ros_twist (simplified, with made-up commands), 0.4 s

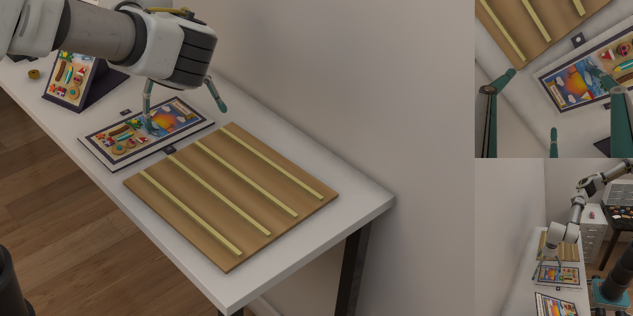R 552 152 45, 22 1 -97, -53 84 -11, 175, tips 0 -96 200, 83 49 199, -83 48 200. Base. Camera -70 -912 925, 45 62 -65, 81 -59 0

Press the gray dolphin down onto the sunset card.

twist: {linear: {x: -0.007, y: 0.003, z: 0.034}, angular: {x: 0.00, y: 0.00, z: 0.00}}
gripper: {position: 0.175}
thumb: {thumb_x: 0.000, thumb_y: 0.000, thumb_z: 0.000}
index: {index_x: 0.001, index_y: -0.003, index_z: 0.001}
middle: {middle_x: 0.000, middle_y: 0.000, middle_z: 0.000}
cmd_vel: {linear: {x: 0.000, y: 0.000}, angular: {z: 0.000}}
